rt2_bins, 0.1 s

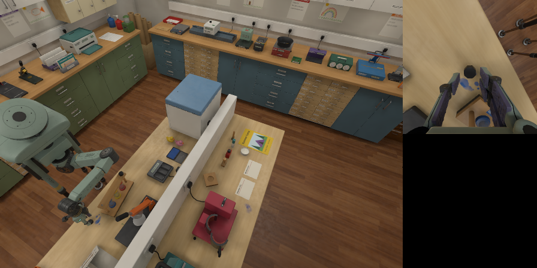R 600 -202 54, -1 0 -100, -84 55 1, 42. Base. Camera 1410 -208 1384, -30 56 -77, 88 48 1

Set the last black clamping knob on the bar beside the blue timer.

0 128 128 126 128 128 129 165 128 128 128
